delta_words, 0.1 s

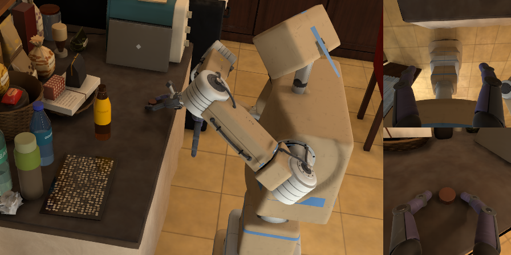R -43 1280 1772, -75 49 44, 51 0 86, 59, tips 0 -40 146, 0 36 147. L 111 1017 1242, 0 100 0, 13 0 99, 126, tips 0 75 146, 0 -74 147. Camera 1292, 6 62 78, 100 -9 0

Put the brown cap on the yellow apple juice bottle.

R down 2 tipaway 0 close 36t500518497i500471492 L right 0 tipaway 0
